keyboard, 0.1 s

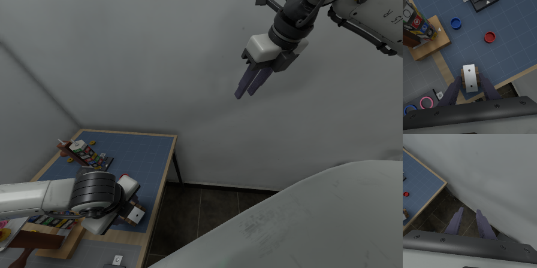R 138 226 381, -15 93 34, 91 0 42, 39. L -250 515 113, -19 98 9, 42 0 91, 55. Base. Head -25 48. Camera 1361, 0 74 67, 100 0 0

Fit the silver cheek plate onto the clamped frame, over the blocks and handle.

L> d1 f3
